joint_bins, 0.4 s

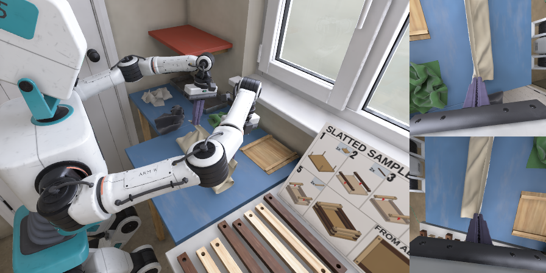R joints 101 23 -93 60 -75 106 -52, 535 -180 867, -20 0 -98, 98 0 -20, 2. L joints 99 7 -89 48 -76 106 -46, 538 72 865, -20 0 -98, -98 -1 20, 2. Torso joints 200. Base. Camera 147 -648 1452, 40 66 -63, 85 -52 -1

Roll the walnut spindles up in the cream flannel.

116 111 123 92 120 121 107 8 117 106 121 79 120 123 98 11 128 128 128 128
